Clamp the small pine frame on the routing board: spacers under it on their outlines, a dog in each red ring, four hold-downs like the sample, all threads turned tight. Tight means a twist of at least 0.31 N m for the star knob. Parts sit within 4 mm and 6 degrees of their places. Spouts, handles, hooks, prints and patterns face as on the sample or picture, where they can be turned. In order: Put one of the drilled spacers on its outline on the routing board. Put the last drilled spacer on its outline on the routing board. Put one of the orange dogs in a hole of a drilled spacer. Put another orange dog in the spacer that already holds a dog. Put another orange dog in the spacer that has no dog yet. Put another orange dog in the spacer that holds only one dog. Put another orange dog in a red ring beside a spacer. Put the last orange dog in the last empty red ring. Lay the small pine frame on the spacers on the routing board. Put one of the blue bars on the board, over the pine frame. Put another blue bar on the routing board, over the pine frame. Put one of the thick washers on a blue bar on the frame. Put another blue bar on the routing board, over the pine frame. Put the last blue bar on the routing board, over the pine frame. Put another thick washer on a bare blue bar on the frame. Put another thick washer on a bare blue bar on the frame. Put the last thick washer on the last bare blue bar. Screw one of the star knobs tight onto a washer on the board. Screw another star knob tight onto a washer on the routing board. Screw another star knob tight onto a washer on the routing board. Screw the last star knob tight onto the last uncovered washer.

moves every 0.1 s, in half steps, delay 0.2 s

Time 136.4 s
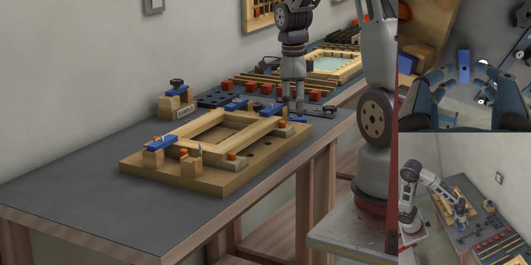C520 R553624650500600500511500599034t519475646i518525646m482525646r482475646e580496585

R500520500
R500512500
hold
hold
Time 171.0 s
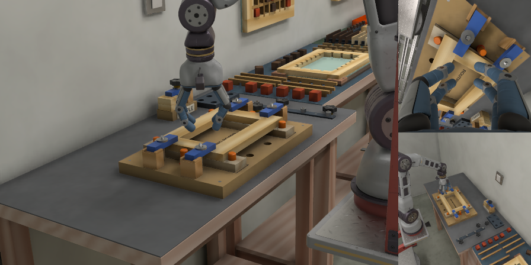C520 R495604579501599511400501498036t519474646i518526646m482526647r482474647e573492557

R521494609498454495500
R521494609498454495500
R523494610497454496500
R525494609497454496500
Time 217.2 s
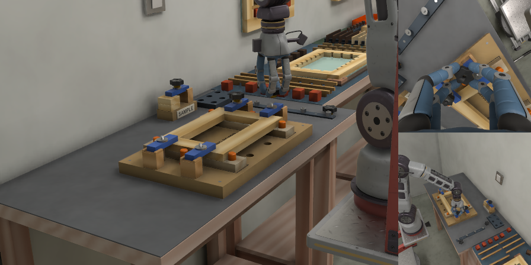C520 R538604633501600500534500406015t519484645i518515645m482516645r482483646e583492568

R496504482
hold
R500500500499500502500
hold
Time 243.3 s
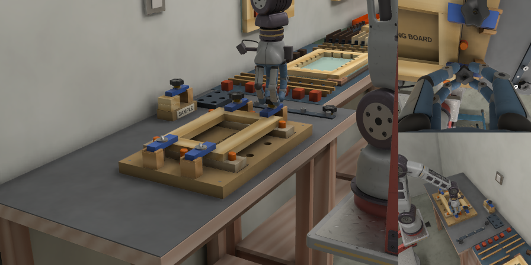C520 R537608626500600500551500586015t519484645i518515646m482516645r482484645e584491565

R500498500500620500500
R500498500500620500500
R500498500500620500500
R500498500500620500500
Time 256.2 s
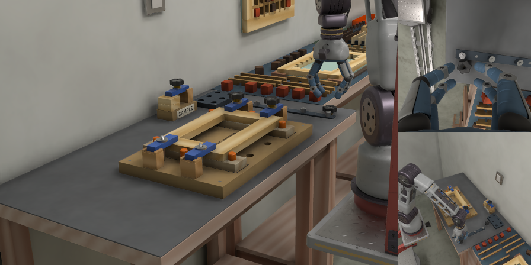C520 R581617665500600500409500542036t518474647i518526646m482526647r482474646e589497589

hold
hold
R500514500501484498500
R500528500501470498500
R498538499501472498500
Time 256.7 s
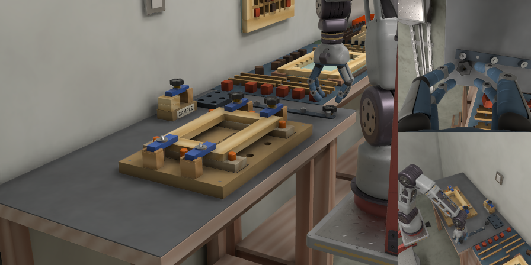C520 R581619665500600499409500541036t518474647i518526646m482526647r482474646e589498592

R499536497500484500500
R500524500500494500500
R500508500
hold
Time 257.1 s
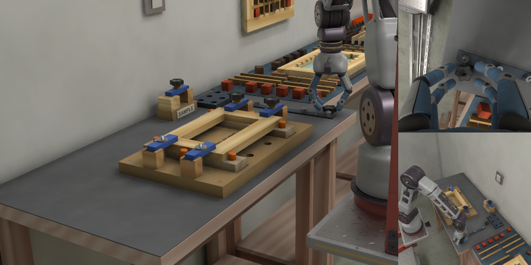C520 R581626665501600500403501525036t518474647i518526646m482526647r482474646e588500596

hold
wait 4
R500502500
hold
hold
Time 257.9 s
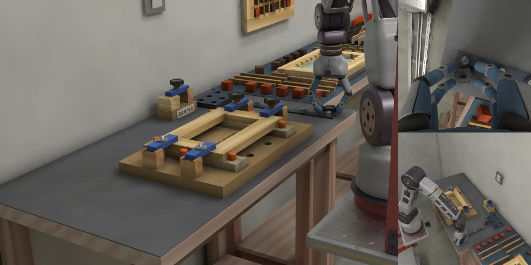C520 R581627665501600500403501525036t518474647i518526646m482526647r482474646e588500596

hold
Rt500504500i500497500m500496500r500503500
R502502501t500507500i500493500m500492500r500507500
Rt500510500i500490500m500490500r500510500
Rt500506500i500489500m500494500r500511500
Rt500506500i500495500m500494500r500505500
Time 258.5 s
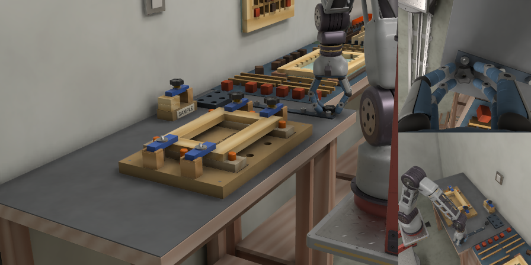C520 R581628665501600500403501525029t518478647i518524646m482523647r482476646e588500597

Rt500502500i500499500m500498500r500501500
Rt500506498i500493497m500492497r500506497
Rt500510496i500486495m500486494r500513495
Rt500512494i500482492m500482492r500517493
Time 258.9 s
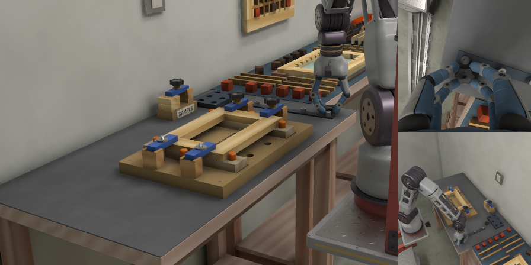C520 R581628665501600500403501525018t518484648i518518647m482518648r482483647e588500597

R500498500i500483493
R500488500
R499474497500498500500
R491458484500494500500
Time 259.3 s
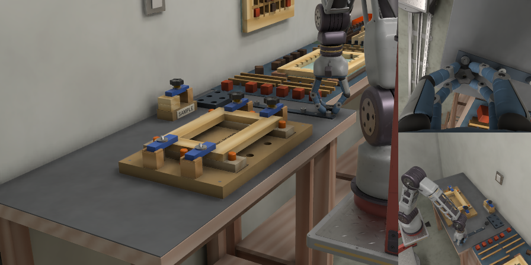C520 R581628665501600500403501525014t519485646i518516646m482515646r482485646e588500597

R478446465500486500500
R462448439500470500500
R452458420500454500500
R450468412500440500500
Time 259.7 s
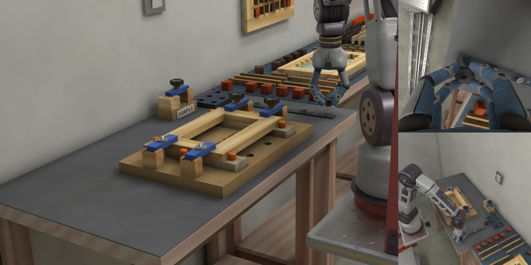C520 R579620661501600500402501520014t519485646i518516646m482515646r482485646e588497589

R451474414499434502500
R451478417497430501500
R451478419498430499500
R451478417498430499500
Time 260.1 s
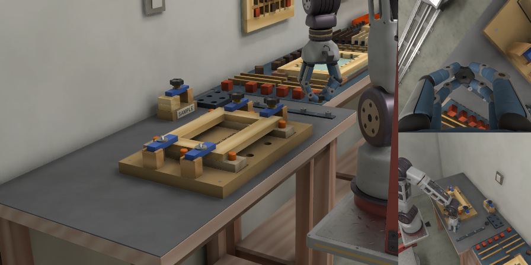C520 R569612644501600501402501480014t519485646i518516646m482515646r482485646e588492571

R451478417499432502500
R452478420499432502500
R451478419497430501500
R450480421497430501500
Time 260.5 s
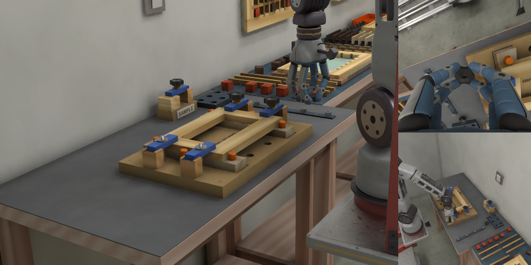C520 R560608629501600501420501439014t519485646i518516646m482515646r482485646e591491556

R447480421497432501500
R441482423499432502500
R437486427499430502500
R432488432499430502500
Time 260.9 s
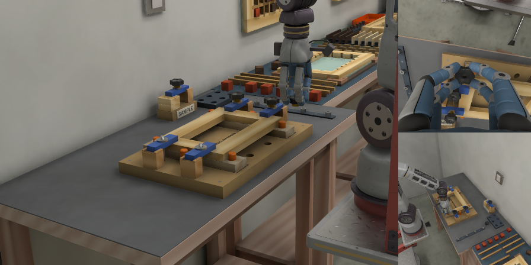C520 R549603610501600500466500406014t519485646i518516646m482515646r482485646e598491547

R429490434498432499500
R426492435498432499500
R422494438497432501500m501485494
R421494439499430502500
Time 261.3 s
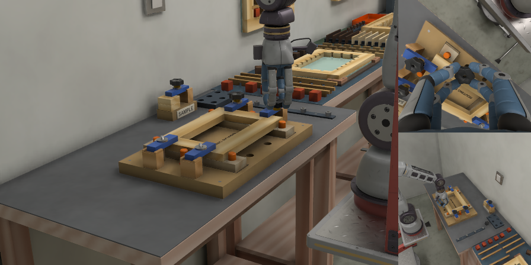C520 R535601595501600501516500401014t519485646i518516646m482515646r482485646e601491547

R421494439499430502500
R421494439497432501500
R421494439497432501500
R419496436499434502500
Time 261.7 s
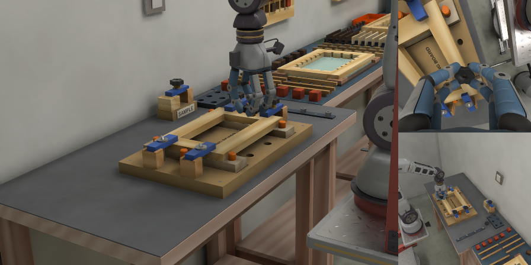C520 R519599582501600501562500422014t519485646i518516646m482515646r482485646e596491552

R418496433499438502500
R417506435497454501500
R427516442497470501500
R452528463499486502500
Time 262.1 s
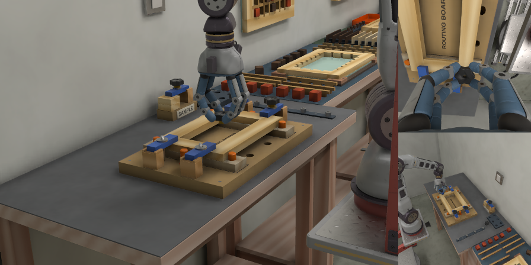C520 R502598569501600501591499459014t519485646i518516646m482515646r482485646e584491555

R481532485499496502500
R496522498
R500508500
hold
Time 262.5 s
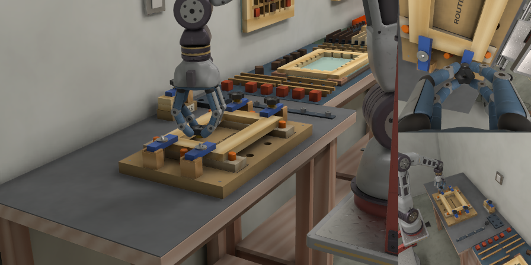C520 R492602560501600500596499473014t519485646i518516646m482515646r482485646e572492555

hold
R502502501
R501504503
R501506503
R500510500
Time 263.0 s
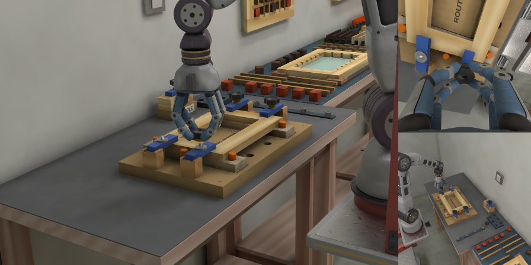C520 R492604560500600499596500472014t519485646i518516646m482515646r482485646e572493555

R500510500
R500510500
Rt499510496i501484493m501485494r501516493
Rt499508497i501487495m501487496r501513495
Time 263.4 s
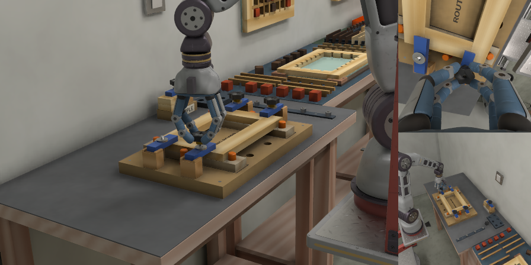C520 R492606561500600499596499472014t519485646i518516646m482515646r482485646e571493555

Rt499507498i501489496m501489496r501512495
Rt499508497i501487495m501487495r501514494
R500500500500502500500t499510496i501485494m501484494r501516493
R500500500500518500500i501485494m501484494r501517493
R500500500500542500500t499509497i501487495m501487495r501514495
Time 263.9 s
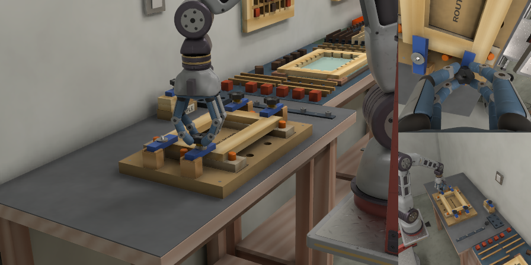C520 R492607561500600499596500472014t519485646i518515646m482516646r482484646e571493555

R500500500500576500500t499507498i501490496m501490496r501511496
R500500500500604500500i501490496m501489496r501511496
R500500500500618500500i501490496m501489496r501511496
R500502500500620500500t500508496i501488495m501487495r501513495
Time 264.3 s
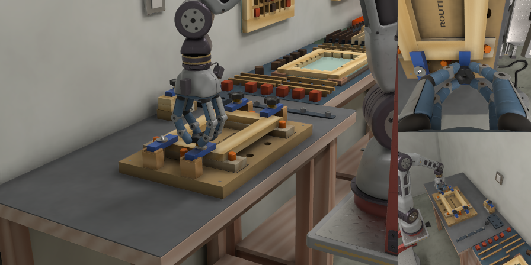C520 R492607561500600500578500437015t518485647i518516646m482516646r482485646e571493555

R500502500498620499500t500510496i501486494m501486494r501514494
R500500500498620499500t500511496i501485494m501484494r501516494
R499500502498622499500t499510496i501485494m501484494r501516493
R500500500501622498500i501485494m501484494r501516493
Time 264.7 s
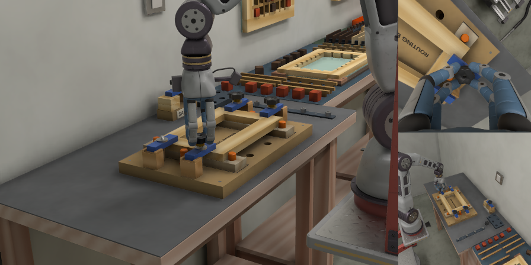C520 R492607561500600500502500400014t519485646i518516646m482516646r482485646e571493555

R500500500500622500500i501485494m501484494r501516494
R500500500500620500500i501485494m501484494r501515494
R499500502500620500500i501485494m501484494r501515494
R499502502500622500500i501485494m501484494r501515494
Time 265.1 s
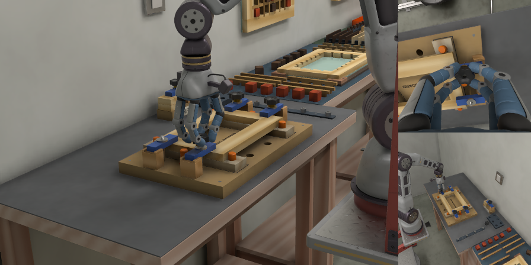C520 R492607561500600500425500434014t519485646i518516646m482516646r482485646e571493555

R499502502500622500500i501485494m501484494r501515494
R499500502500622500500i501485494m501484494r501516494
R499500502500622500500i501485494m501484494r501516494
R499502502500620500500i501485494m501485494r501516494
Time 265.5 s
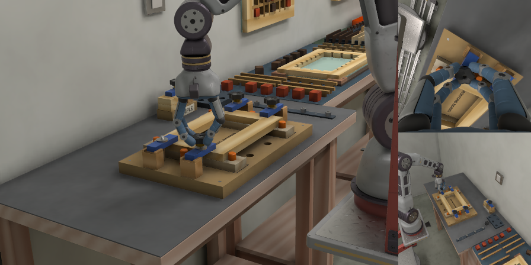C520 R492607560501600500401501516014t519485646i518516646m482515646r482485646e570493555

R499502502500620500500i501485494m501485494r501516493
R499502502500622500500i501485494m501485494r501516493
R502502501500622500500i501485494m501485494r501516493
R502500501500622500500i501485494m501485494r501516493
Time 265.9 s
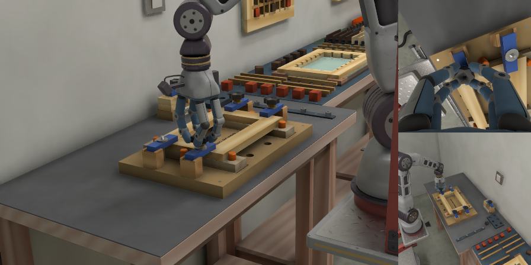C520 R492607560501600500449501586014t519485646i518515646m482515646r482485646e570493555

R501500503500622500500i501485494m501485494r501516493
R499500502500620500500i501485494m501485494r501516493
R500498500500620500500i501486494m501485494r501516493
R500496500500622500500i501486494m501485494r501516493
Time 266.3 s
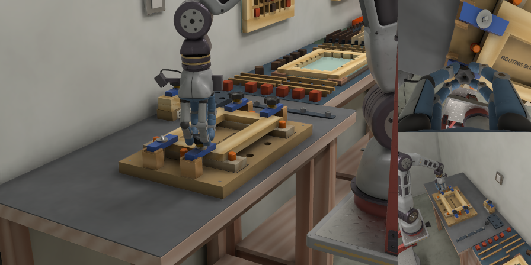C520 R492607561501600499534500594014t519485646i518515646m482515646r482485646e570493555

R502496501500622500500i501486494m501485494r501516493
R501496503501612498500i501486494m501485494r501516493
R499496502501572498500i501486494m501485494r501516493
R500496500500528500500i501486495m501485494r501516494
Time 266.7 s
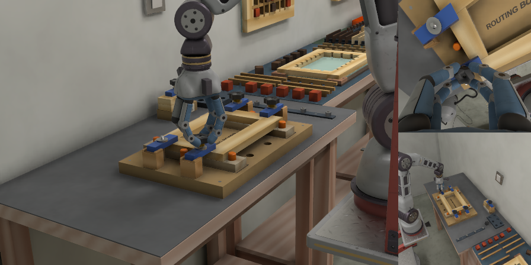C520 R492607561500600499590500544014t518485646i518515646m482515646r482485646e571493555

Ri501486495m501485494r501516494
R500496500500500500500i501486494m501485494r501516493
Ri501485494m501485494r501516493
Ri501485494m501485494r501516493
R500500500i501485494m501485494r501516493
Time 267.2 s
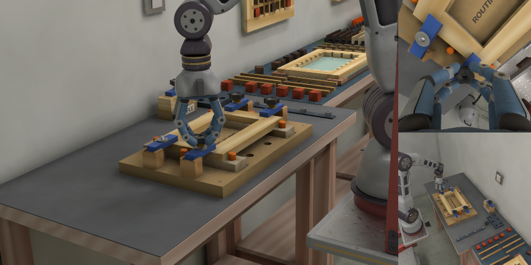C520 R492607560501600500599499514014t518485646i518515646m482515646r482485646e570493555

Ri501485494m501485494r501516493
Ri501485494m501485494r501516493
Ri501485494m501485494r501516493
Rt499509497i501487495m501487495r501514495
R500498500500498500500t500504499i500495498m500494498r500506498
R500496500500494500500t500499500i500501500m500501500r500499500
R500496500500484500500
R500496500500472500500t500499500
R500496500500440500500i500500499m500501500r500500499
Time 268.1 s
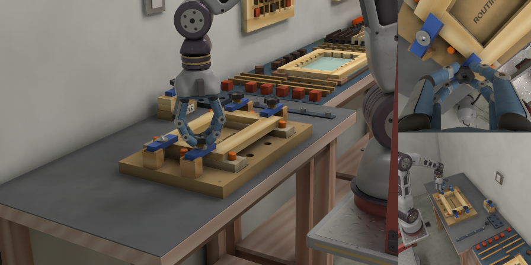C520 R492607560501600500599499516016t519484647i518517646m482516647r482484646e570493555

R500498500500404500500t500498500i500502500m500502500r500499500
R500498500500384500500t499493500i500506500m500507500r500494500
R500500500500380500500t499490499i500509500m500510499r500491500
R502500501500378500500i500506500
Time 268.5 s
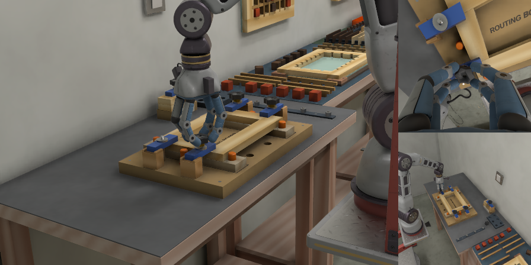C520 R492607560501600500577499564021t519482647i518519646m482518647r482481646e571493555

R502500501500378500500t500497500m500503500r500497500
R500500500500378500500
R500500500500378500500
R500500500500380500500t500501500
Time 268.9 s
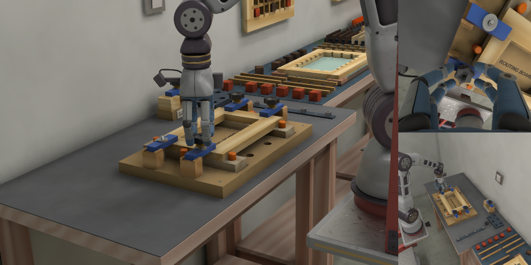C520 R492606561501600500500500600036t518473646i518526646m482527646r482474646e571493555

R500500500500380500500
R500502500500378500500
R500500500500378500500
R500500500500378500500
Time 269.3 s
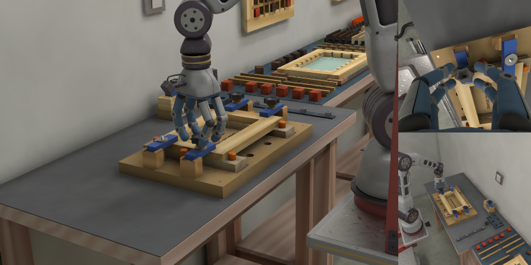C520 R492607561501600501423500564035t518474646i518526646m482526647r482474646e571493555

R500500500500378500500
R500500500500380500500
R500500500500380500500
R500500500500378500500
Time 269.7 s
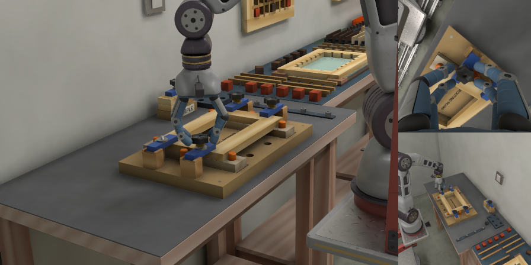C520 R492607561500600501402500481035t518474646i518526646m482526647r482474646e571493555

R500500500500378500500
R500500500500378500500
R500500500500378500500
R500500500500380500500
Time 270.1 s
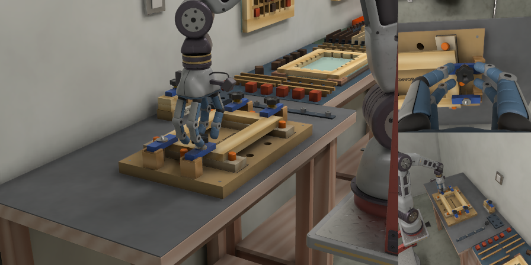C520 R492607561500600500452500413035t518474646i518526646m482526647r482474646e571493555

R500500500500380500500
R500500500500378500500
R500500500502378501500
R500500500502378501500
